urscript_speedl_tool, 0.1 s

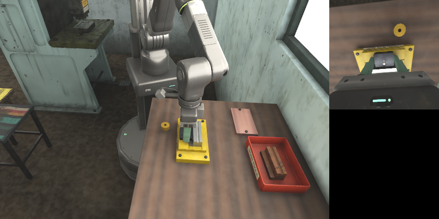R 75 522 504, 0 100 0, 8 0 100, 56. Camera 568, 0 65 76, 100 0 0

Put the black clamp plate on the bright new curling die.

speedl(in_tool([0.000, 0.000, 0.000, 0.00, 0.00, 0.00]), a=5)
rq_move(84)
